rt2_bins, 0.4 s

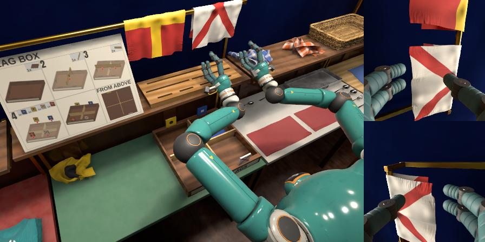R 673 -153 1295, 89 0 45, 45 0 -89, 50, tips 0 -34 145, 12 33 147, -12 33 147. L 672 49 1298, 88 0 47, -47 -1 88, 50, tips 0 34 145, 12 -33 147, -12 -33 147. Base. Camera -2 556 1795, 61 -35 -71, -48 -88 2

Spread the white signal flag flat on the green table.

0 146 135 134 128 121 128 153 128 128 128 128 128 128 128 128 128 146 131 130 127 122 128 154 128 128 128 128 128 128 128 128 128 128 128 128
